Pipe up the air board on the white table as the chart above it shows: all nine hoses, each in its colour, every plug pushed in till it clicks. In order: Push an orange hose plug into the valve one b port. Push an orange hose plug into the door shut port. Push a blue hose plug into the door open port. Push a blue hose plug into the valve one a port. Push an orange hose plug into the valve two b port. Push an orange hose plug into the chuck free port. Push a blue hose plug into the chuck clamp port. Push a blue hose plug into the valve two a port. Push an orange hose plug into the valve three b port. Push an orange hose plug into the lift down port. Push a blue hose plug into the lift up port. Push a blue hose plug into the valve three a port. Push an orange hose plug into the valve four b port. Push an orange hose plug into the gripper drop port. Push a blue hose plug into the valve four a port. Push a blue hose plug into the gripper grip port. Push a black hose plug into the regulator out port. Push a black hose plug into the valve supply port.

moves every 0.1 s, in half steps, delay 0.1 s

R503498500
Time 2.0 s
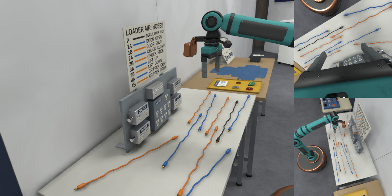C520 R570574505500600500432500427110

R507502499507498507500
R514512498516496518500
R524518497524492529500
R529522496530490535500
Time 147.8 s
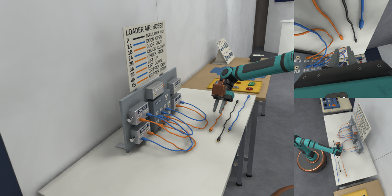C520 R587639536455571445577500436025

hold
R492504491500496500500
R478518474500492500500
R463536458500486500500
R453554448500482500500
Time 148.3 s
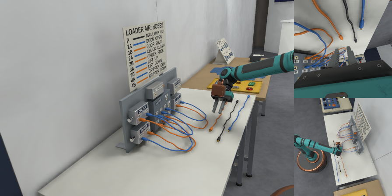C520 R584642533458571444580500440025

R454562452500482500500
R464564464500484500500
R480556477500488500500
R492548488
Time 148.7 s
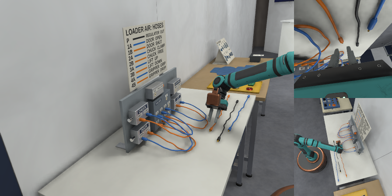C520 R578651527463571440585500447025

R499536494
R501526497
R502516499
hold
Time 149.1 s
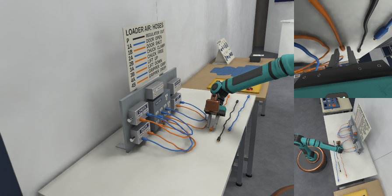C520 R577658526464571439586500449025

hold
hold
R502498499500500500476
hold
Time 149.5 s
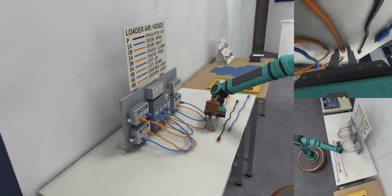C520 R577659526464571439586500449021

hold
hold
R499494498
R499476498500506500500
R498456501500514500500
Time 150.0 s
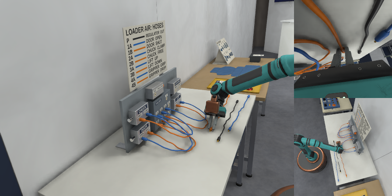C520 R577658526464571439586499448013

R492440507501528502500
R483438514501538502500
R472440519501544502500
R466444525500546500500
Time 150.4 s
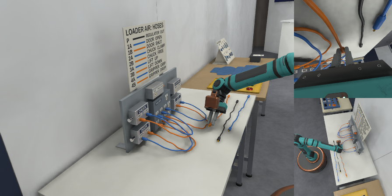C520 R575649527455571446576500435013

R462448527500546500500
R461450529500546503500
R459454531500546503500
R456456533502546501500
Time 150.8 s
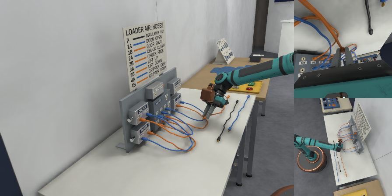C520 R568640533440571462553499415013

R453462534502546501500
R452466535502548501500
R449474536502548501500
R448482536502548501500
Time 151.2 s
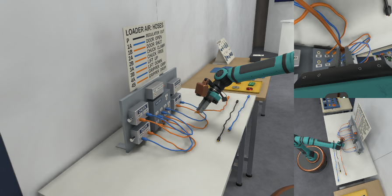C520 R560635539433571477531499405013

R446494536502546501500
R447506538502546502500
R448518537502546500500
R451528534500546500500
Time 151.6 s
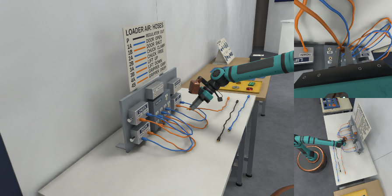C520 R551634545430571497504499400013

R454534532500546500500
R456540529502546500500
R457540528502548500500
R457542527502546500500
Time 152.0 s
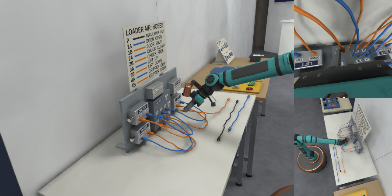C520 R543640551432571516477499403013

R454536527502544501500
R452530528503538501500
R456518523501526502500
R465508520
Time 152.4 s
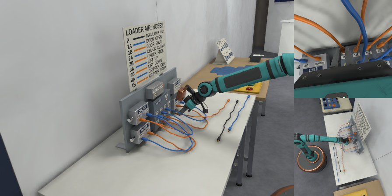C520 R534647556438571534452500412013

R479500512
hold
hold
hold
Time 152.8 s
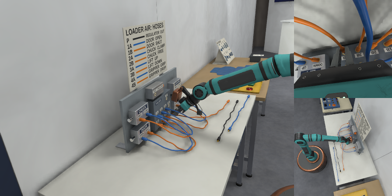C520 R531648558439571535450500413013

hold
R501498502
R496498505
R492498507
R490498506
R490498506
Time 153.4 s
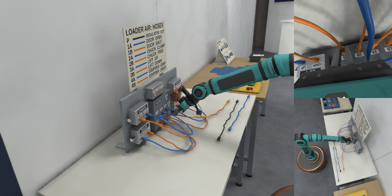C520 R530648559439571535451499413013

R490498506
R490498506
R490496506
R488498507
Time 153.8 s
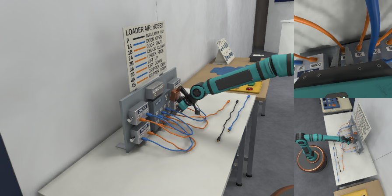C520 R528648560439571534451499413013

R486498508
R488498507
R486498508
R483498510
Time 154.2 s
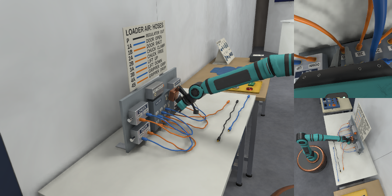C520 R526648560439572534451499413013

R484498512
R502498499500500500500
R502498499502500503500
hold
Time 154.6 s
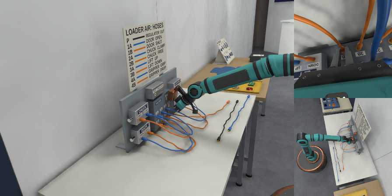C520 R526648561439572534450499413013

hold
R500498500500500500500
hold
R500498500500500500514
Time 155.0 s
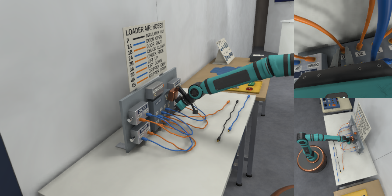C520 R526648561439571534450499413013

R502498499503500501511
R504498500
R508496498
R510496497
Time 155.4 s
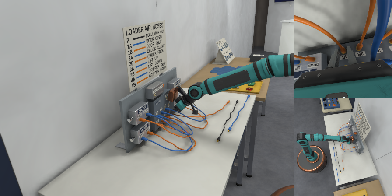C520 R526648561439571535450500413024

R516482491500502500500
R525464488500506500500
R549448493500518500500
R575446505500532500500
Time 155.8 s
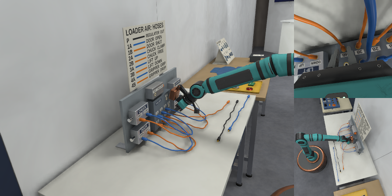C520 R530643559440571537447500415024

R594456522500542500500
R603464536500548500500
R603476546500548500500
R604482551500550500500
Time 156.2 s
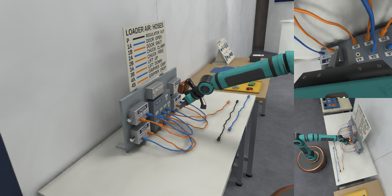C520 R546637564451571551427500431024

R605484552500550500500
R605486555501550498500
R603490555501550498500
R603492554501550498500
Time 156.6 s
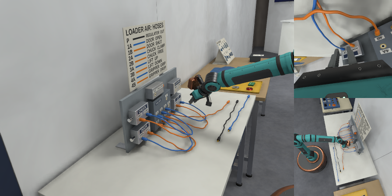C520 R564635573468571563411499455024

R602496556501550498500
R603498555501550498500
R603500557501550498500
R603502557500550498500
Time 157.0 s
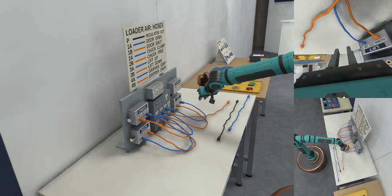C520 R581635583487571569402499483024

R602504556500548498500
R601508554500548498500
R602510555502550498500
R602512554502550500500
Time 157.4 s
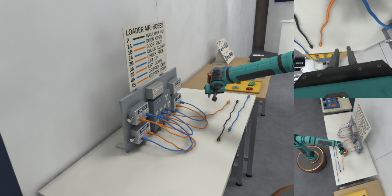C520 R600636594510571570401500515024

R601512555502550500500
R599512552500548498500
R588510545499542498500
R574506536499536498500
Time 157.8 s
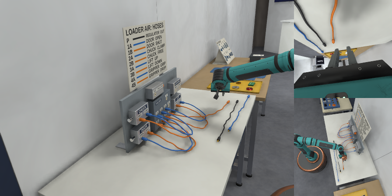C520 R615638602527571565408499538024

R549500523499524498500
R525498510
hold
hold
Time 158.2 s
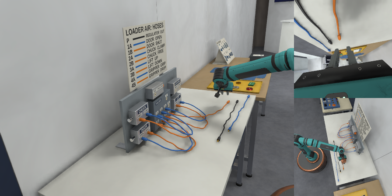C520 R621639605534571562412500548024

hold
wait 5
R519516519500506500500
R536538542501514502500
R550564557500522500500
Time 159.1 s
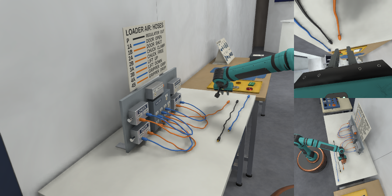C520 R622640606535571561413500549024

R548576555500522500500
R535574537502518499500
R520562518
R506544505502506499500
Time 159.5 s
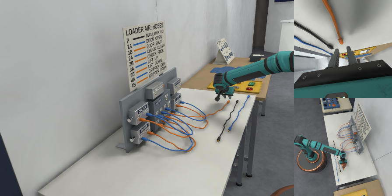C520 R630653615542571557419500559024

R502530499500502500500
R500518497
hold
hold
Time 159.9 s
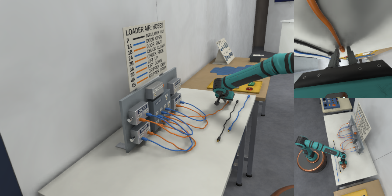C520 R630659616543571556420500560024

hold
R499498498500500500476
hold
hold
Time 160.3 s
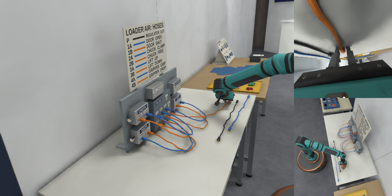C520 R630659616543571556420500560014

R502496499
R502492499
R499474498500494500500
R494452495500486500500
R479436488500472500500
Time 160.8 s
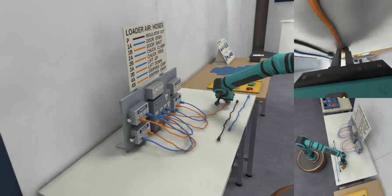C520 R630657616542571557419500559014

R463434479501462502500
R448440474501456502500
R440446472501454502500
R435452471500454500500
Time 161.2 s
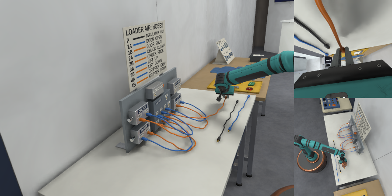C520 R622645612526571566407500537014

R432456469500454500500
R431460468500452500500
R430462468500452502500
R429462468500452502500
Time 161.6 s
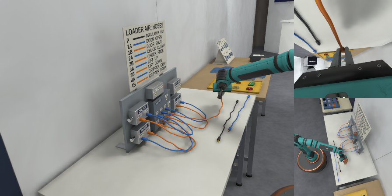C520 R612639608510571570401501514014

R426464467500454502500
R427466468500454502500
R427466469500454502500
R427468470500452502500
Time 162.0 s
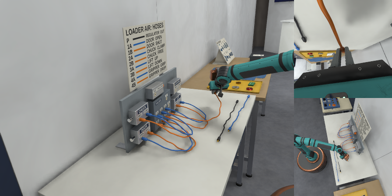C520 R597633602488571570402500483014

R426468471500452502500
R425468471500452502500
R425468471499454502500
R424468474500454500500
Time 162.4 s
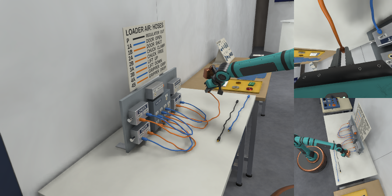C520 R586628597471571565409500459014

R423470476500454500500
R422472479499452502500
R422474479499452502500
R421474484499452502500
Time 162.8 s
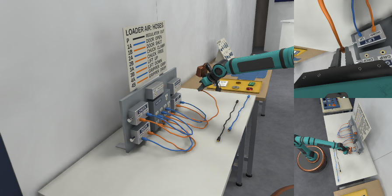C520 R573624593455571554423501436014

R420476490499454501500
R422480500499456501500
R427486509500462503500
R441490514500474503500
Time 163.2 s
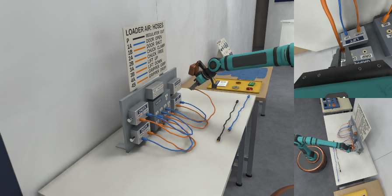C520 R559620592442571540443500418014

R458494516
R478496511
hold
hold
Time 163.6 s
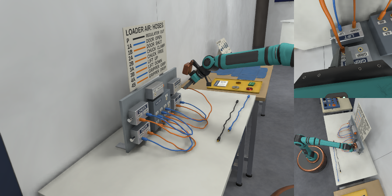C520 R552619595438570535450500413014

hold
R499498498
hold
R496498500
R493496504
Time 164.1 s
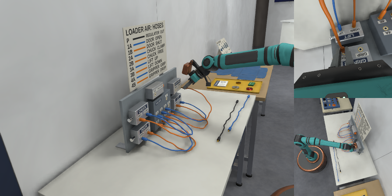C520 R551619595438570535450500413014

R490498506
R490498506
R489498504
R489496504
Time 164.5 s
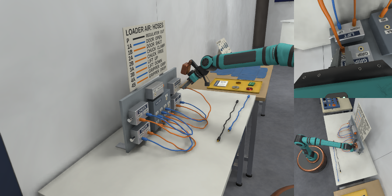C520 R549620596438570535450500413014

R489496504
R489498504
R488498507
R488498507
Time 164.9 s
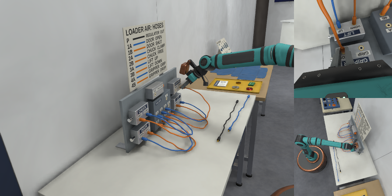C520 R548619597439571535450500413014

R486498508
R484498509
R480498509
R482498508
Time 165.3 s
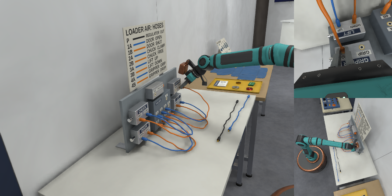C520 R547619598439572534450499413014

R502498499501500502500
R502498499
hold
hold
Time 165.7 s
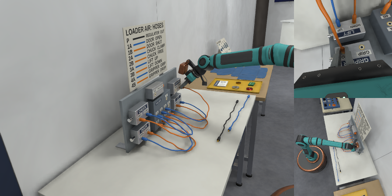C520 R547619598439571535450499413014

hold
hold
R501498497503500501514
R502498496503500501511
R506498494
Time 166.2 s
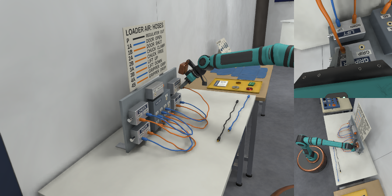C520 R547620598439571535450500413027

R509494495500500500500
R516478491500498500500
R525462483500494500500
R547458466500480500500
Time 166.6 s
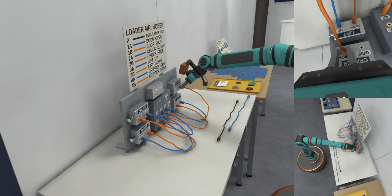C520 R548618597438571535451500413025

R567466449500468500500
R581488435500458500500
R583504427500454500500
R580520424500452500500
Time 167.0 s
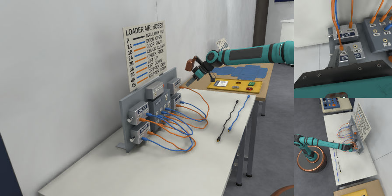C520 R561614587432571521471500404025

R577528422498452501500
R574536421498452500500
R573540422498452500500
R572544422500452498500
